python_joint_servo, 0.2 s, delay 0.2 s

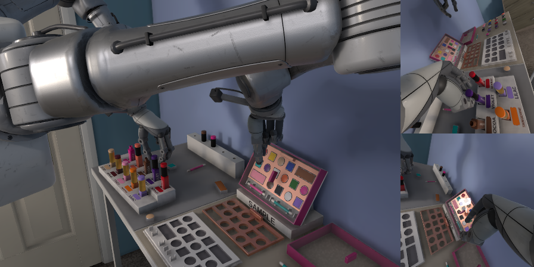R joints 86 86 -93 122 -110 40 -137, 524 -260 250, 0 0 -100, 92 39 0, 14, tips 15 30 134, 16 72 136, 7 47 80, -11 43 71. L joints 104 47 -131 110 -142 1 -120, 509 118 118, 1 0 -100, -34 94 0, 26, tips 15 -29 134, 25 -71 135, 6 -71 136, -11 -44 71. Torso joints 791. Camera -79 -683 614, 64 66 -39, 71 -71 -3
right.servo_j([1.499, 1.508, -1.630, 2.132, -1.920, 0.705, -2.393])
right.gripper.move(0.014)
right.move_thumb(0.015, 0.030, 0.134)
right.move_index(0.016, 0.072, 0.136)
right.move_middle(0.007, 0.047, 0.080)
right.move_ring(-0.011, 0.043, 0.071)
left.servo_j([1.820, 0.827, -2.295, 1.923, -2.480, 0.013, -2.098])
left.gripper.move(0.026)
left.move_thumb(0.015, -0.029, 0.134)
left.move_index(0.025, -0.071, 0.135)
left.move_middle(0.006, -0.071, 0.136)
left.move_ring(-0.011, -0.044, 0.071)
torso.move(0.791)

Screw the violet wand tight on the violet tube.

right.servo_j([1.499, 1.509, -1.631, 2.129, -1.916, 0.704, -2.398])
right.gripper.move(0.013)
right.move_thumb(0.015, 0.029, 0.134)
right.move_index(0.016, 0.071, 0.136)
left.servo_j([1.453, 0.980, -1.767, 2.145, -2.518, 0.901, -1.662])
left.move_index(0.025, -0.072, 0.135)
left.move_middle(0.006, -0.072, 0.135)
left.move_ring(-0.011, -0.044, 0.070)
